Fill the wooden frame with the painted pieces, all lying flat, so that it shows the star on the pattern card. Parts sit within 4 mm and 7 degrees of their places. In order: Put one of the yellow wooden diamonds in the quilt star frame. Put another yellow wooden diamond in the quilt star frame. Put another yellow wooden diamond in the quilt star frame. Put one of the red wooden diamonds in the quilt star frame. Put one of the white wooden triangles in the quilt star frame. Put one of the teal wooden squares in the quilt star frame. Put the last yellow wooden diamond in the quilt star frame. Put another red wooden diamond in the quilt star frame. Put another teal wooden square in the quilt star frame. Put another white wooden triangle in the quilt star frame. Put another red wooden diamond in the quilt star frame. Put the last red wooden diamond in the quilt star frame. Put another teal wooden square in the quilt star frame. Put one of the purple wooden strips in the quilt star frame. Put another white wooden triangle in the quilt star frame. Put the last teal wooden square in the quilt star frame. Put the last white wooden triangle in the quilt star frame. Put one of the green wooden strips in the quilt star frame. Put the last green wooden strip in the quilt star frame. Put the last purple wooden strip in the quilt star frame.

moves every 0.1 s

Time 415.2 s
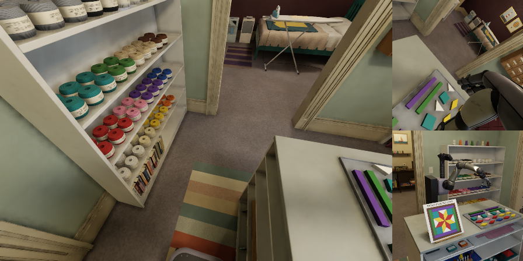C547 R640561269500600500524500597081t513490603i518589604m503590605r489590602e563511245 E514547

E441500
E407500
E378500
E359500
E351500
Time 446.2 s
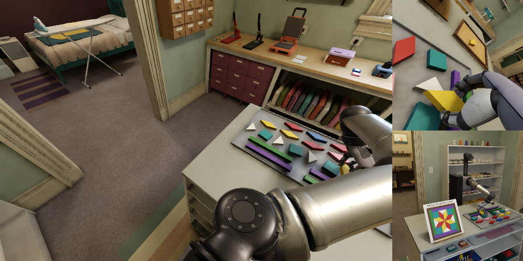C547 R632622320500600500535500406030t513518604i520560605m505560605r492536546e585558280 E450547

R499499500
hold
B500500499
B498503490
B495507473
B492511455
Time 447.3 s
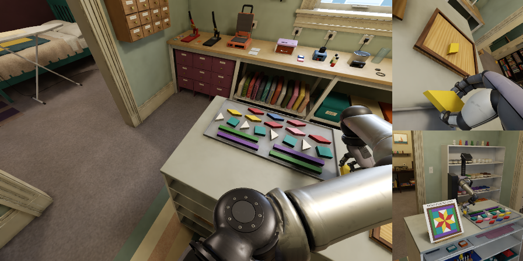C547 R633622320500600500535500406030t513518604i520560605m505560605r492536546e585558281 E450547

B497504484
B497501486
B495502472
B492503454
B490504442
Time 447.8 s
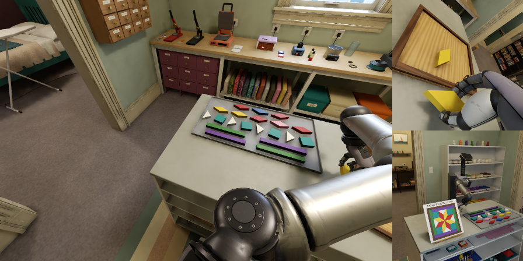C547 R633622320501600499535499406030t513518604i520560605m505560605r492536546e586558279 E450547

B489505437
B489505440
B491504451
B495502467
hold
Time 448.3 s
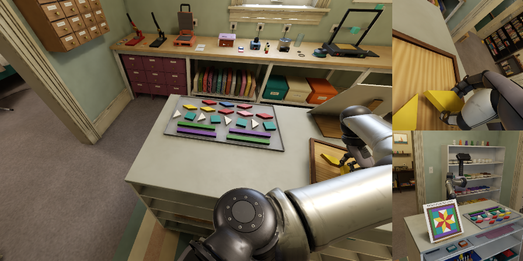C547 R632622320500600500535500406030t513518604i520560605m505560605r492536546e585558281 E450547

hold
hold
hold
hold
R500506498
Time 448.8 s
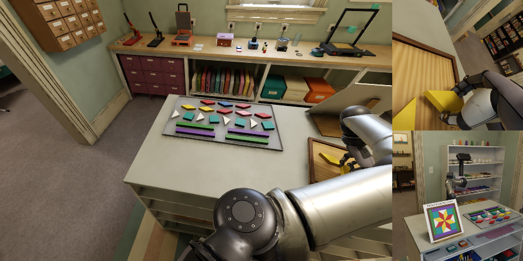C547 R633622320500600500535499406030t513518604i520560605m505560605r492536546e585558280 E450547

R501513498500501500500
R501517498
R500516499
R499514500
R498511500t500515497i500493499m499493498
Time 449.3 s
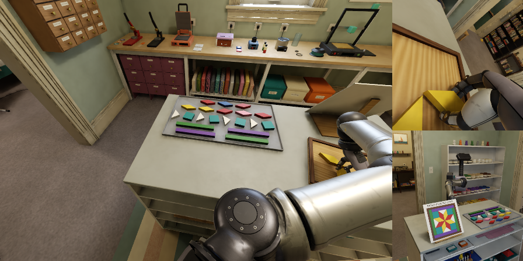C547 R633629319500600500534500406030t513518604i520560605m505560605r492536546e586561281 E450547

R498507500
R499504501t500511498i500495500m500495499
R499502501t500504500i500498500m500498500
Rt501499500i499501500m501501500
Rt501498500i499502500m500502500
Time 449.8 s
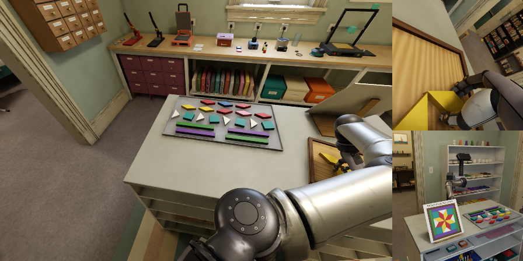C547 R634631320500600500534499406033t513516605i520561606m505562605r492536546e586563282 E450547

hold
Rt500499500
hold
hold
R498495499t500496500i500504500m500504500r500499503
R498491500t500497500i500503500m500503500r500499504
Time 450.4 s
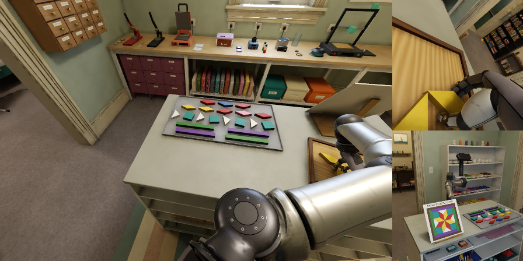C547 R633631320500600499534499406038t513514605i519564606m505565606r492535548e586563282 E450547

R496482501500499500500t500495500i500505500m500505500r500500505
R491475504501498500500t500497500r500499505
R477471514501494500500r500499504
R462473526501489500500r500499503e492473504
R447479537500483500500r500499502e490474511
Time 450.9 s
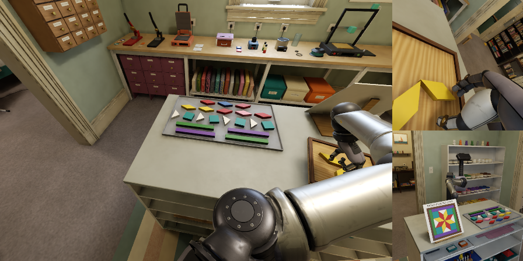C547 R625620326500600501542501409045t513510605i519568606m505568606r492534554e585556280 E450547

R438487543499480500500e490480516
R433493545499477500500e492490519
R432497545500476500500e493497521
R432499546500474500500e492502526
R432499546500473501500e490504530
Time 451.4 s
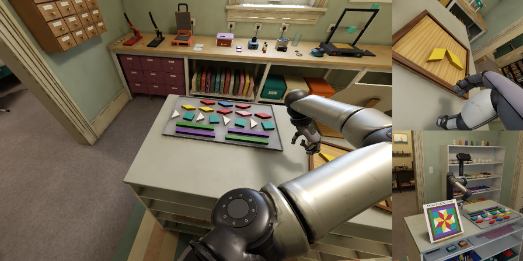C547 R597618345501600500571499430046t513510605i519568606m505568606r492533555e581551288 E450547

R432499547500471501500
R432500546500470500500
R432500546500468500500
R433500546500467500500
R432499546500465500500e481518536
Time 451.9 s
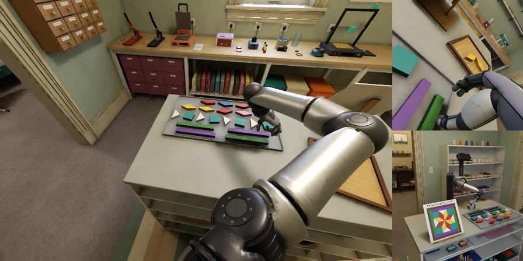C547 R568618365500600499595499470046t513510605i519568606m505568606r492533555e575556303 E450547

R432499546501464500500e478519536
R432500545501462501500e477525535
R433500545501461501500
R433499546500459500500
R433499546501458500500
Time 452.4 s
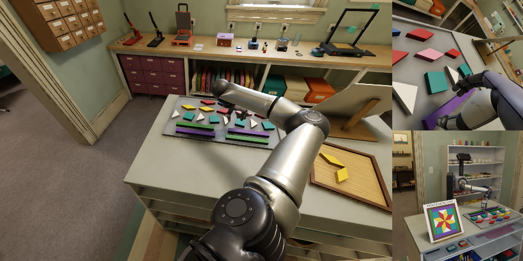C547 R539618384500600499596500527046t513510605i519568606m505568606r492533555e565567318 E450547

R433500546501456500500
R433499546501455500500
R433499546501453500500
R433499546501452500500
R434500546501451500500
